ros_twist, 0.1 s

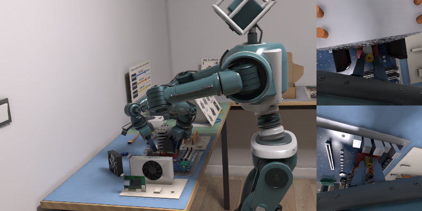R 484 -49 49, -35 -18 -92, 47 -88 0, 18. L 380 -48 48, 35 -16 -92, -39 -92 1, 20. Base. Camera -23 1584 638, 27 -94 -22, -96 -26 -8

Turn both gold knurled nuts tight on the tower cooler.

right_twist: {linear: {x: 0.000, y: 0.000, z: 0.000}, angular: {x: 0.00, y: 0.00, z: 0.00}}
right_gripper: {position: 0.012}
left_twist: {linear: {x: 0.001, y: 0.002, z: 0.000}, angular: {x: -0.06, y: 0.06, z: -0.24}}
left_gripper: {position: 0.016}
cmd_vel: {linear: {x: 0.000, y: 0.000}, angular: {z: 0.00}}
